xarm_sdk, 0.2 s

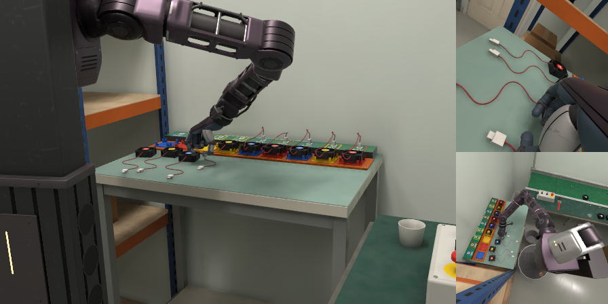R 366 -216 30, -12 9 -99, 35 94 4, 12, tips 14 22 90, 14 57 91, 5 37 62, -8 34 55, -18 33 50. Base. Camera -884 -584 379, 94 22 -25, 22 -98 -3
arm.set_servo_cartesian([366.4, -215.9, 30.3, 177.6, -8.1, 159.8])
arm.set_gripper_position(130)
arm.move_thumb(14.0, 21.9, 90.4)
arm.move_index(14.3, 57.1, 91.1)
arm.move_middle(5.2, 36.6, 62.0)
arm.move_ring(-8.3, 33.7, 55.3)
arm.move_little(-18.1, 32.8, 50.3)
base.move(0.0, 0.0, 0.0)

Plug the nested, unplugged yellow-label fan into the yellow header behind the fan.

arm.set_servo_cartesian([350.1, -224.1, 9.9, 177.6, -8.1, 161.8])
arm.set_gripper_position(133)
arm.move_thumb(14.0, 21.7, 90.5)
arm.move_index(14.1, 57.2, 91.1)
arm.move_middle(5.1, 36.7, 61.4)
arm.move_ring(-8.4, 33.6, 54.5)
arm.move_little(-17.9, 32.8, 50.3)
